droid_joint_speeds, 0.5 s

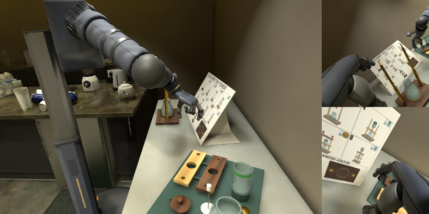R joints 39 57 -76 119 16 -87 109, 439 -293 1004, 1 0 -100, 75 -66 0, 69, tips 15 5 125, 24 89 125, 6 89 125, -10 40 66, -21 39 60. L joints -17 48 20 120 108 -60 -47, 405 256 1191, 20 -52 -83, -53 65 -54, 96, tips 15 12 123, 21 -106 124, 4 -106 125, -13 -107 122, -28 -104 102. Torso joints 925. Camera 27 -992 1383, 34 86 -37, 92 -39 -7

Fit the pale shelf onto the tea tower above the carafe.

[-0.34, 0.47, 0.01, -0.05, -0.11, 0.45, 0.28, 0.28, 0.000, 0.000, 0.000, 0.000, 0.000, 0.000, 0.000, 0.000, 0.000, 0.000, 0.000, 0.000, 0.000, 0.000, 0.000, 0.00, 0.00, 0.00, 0.00, 0.00, 0.00, 0.00, 0.00, 0.000, 0.000, 0.000, 0.000, 0.000, 0.000, 0.000, 0.000, 0.000, 0.000, 0.000, 0.000, 0.000, 0.000, 0.000, 0.000]
